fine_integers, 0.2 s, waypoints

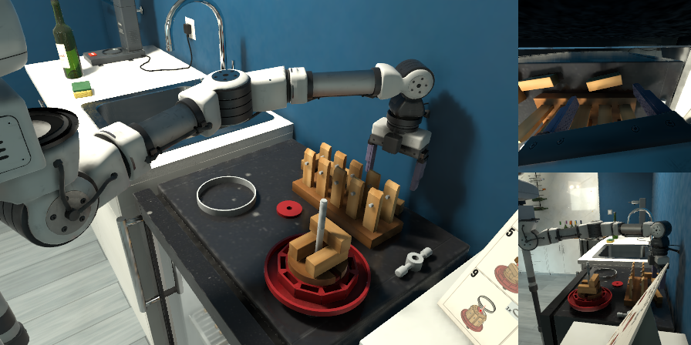R 887 -160 90, 0 0 -100, 9 -100 0, 98. Base. Camera 175 -510 568, 56 63 -54, 75 -67 0
88701,-16004,9033,-31349,-1486,72,9782,0,0,0

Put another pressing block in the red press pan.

88868,-15909,6533,-31357,-1508,-39,9783,-7,21,1
